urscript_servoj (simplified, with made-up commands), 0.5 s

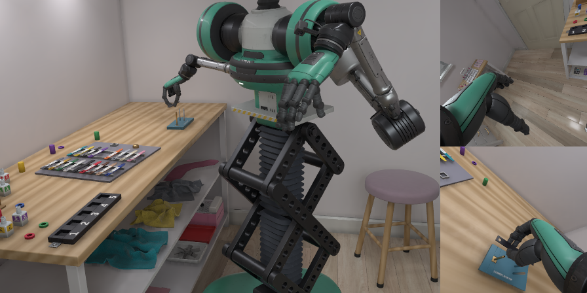R joints -49 16 89 84 74 -61 -34, -76 -738 115, 3 -3 -100, 62 -78 4, 9, tips 16 35 124, 24 59 125, 7 58 125, -10 43 56, -22 41 51. L joints -4 44 50 138 65 -109 9, 321 404 333, 0 0 -100, -100 0 0, 96, tips 15 12 123, 21 -106 124, 4 -106 125, -13 -107 122, -28 -104 102. Torso joints 298. Base. Camera 1012 1027 576, -58 -75 -31, -79 62 -4
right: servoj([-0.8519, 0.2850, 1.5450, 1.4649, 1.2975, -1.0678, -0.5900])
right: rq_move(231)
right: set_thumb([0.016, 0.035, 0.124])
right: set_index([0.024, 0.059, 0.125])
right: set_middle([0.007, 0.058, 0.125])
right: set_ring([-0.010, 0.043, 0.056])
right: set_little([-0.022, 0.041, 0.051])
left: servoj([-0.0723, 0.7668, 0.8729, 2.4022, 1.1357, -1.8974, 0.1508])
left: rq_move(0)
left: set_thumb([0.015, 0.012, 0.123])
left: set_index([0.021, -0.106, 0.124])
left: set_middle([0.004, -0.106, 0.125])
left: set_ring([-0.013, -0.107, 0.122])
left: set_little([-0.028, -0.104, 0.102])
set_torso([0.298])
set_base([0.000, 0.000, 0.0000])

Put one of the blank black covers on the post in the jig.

right: servoj([-0.8568, 0.3327, 1.5853, 1.2931, 1.3614, -1.0727, -0.7409])
right: rq_move(255)
right: set_thumb([0.017, 0.051, 0.118])
right: set_index([0.023, 0.051, 0.122])
right: set_middle([0.006, 0.051, 0.122])
right: set_little([-0.021, 0.041, 0.052])
